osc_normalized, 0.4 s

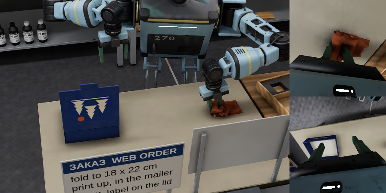R 401 -267 210, 1 1 -100, -33 94 0, 90. L 469 167 21, -6 17 -98, -31 93 18, 32. Base. Camera 1944 -115 1293, -77 -1 -64, -3 100 2

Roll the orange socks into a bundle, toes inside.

[0.000, 0.000, 0.000, 0.000, 0.000, 0.000, -0.63, 0.000, 0.000, -0.001, -0.001, 0.013, 0.001, 0.72, 0.000, 0.000, 0.000]
